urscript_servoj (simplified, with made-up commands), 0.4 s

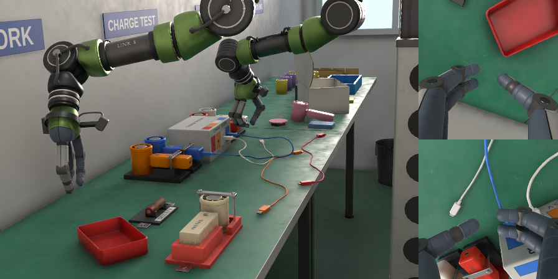R joints 5 -5 83 -38 -94 -67, 386 -313 870, -1 -1 -100, 42 91 -1, 21, tips 0 -20 129, 12 18 130, -12 19 130. L joints 14 20 60 -40 -86 -80, 536 409 917, -1 -1 -100, -34 94 0, 24, tips 0 21 146, 12 -20 146, -12 -21 147. Torso joints 835. Base. Camera -116 1325 1263, 35 -90 -24, -94 -35 -5
right: servoj([0.0797, -0.0787, 1.4450, -0.6568, -1.6394, -1.1661])
right: rq_move(212)
right: set_thumb([0.000, -0.020, 0.129])
right: set_index([0.012, 0.018, 0.130])
right: set_middle([-0.012, 0.019, 0.130])
left: servoj([0.2504, 0.3517, 1.0443, -0.6919, -1.5063, -1.3890])
left: rq_move(206)
left: set_thumb([0.000, 0.021, 0.146])
left: set_index([0.012, -0.020, 0.146])
left: set_middle([-0.012, -0.021, 0.147])
set_torso([0.835])
set_base([0.000, 0.000, 0.0000])

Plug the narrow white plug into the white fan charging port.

right: servoj([0.2266, -0.0235, 1.3606, -0.6062, -1.7491, -0.9816])
right: set_thumb([0.000, -0.019, 0.129])
right: set_index([0.012, 0.019, 0.130])
right: set_middle([-0.012, 0.019, 0.131])
left: rq_move(205)
left: set_index([0.012, -0.019, 0.147])
left: set_middle([-0.012, -0.020, 0.147])
set_base([0.000, 0.000, 0.0001])
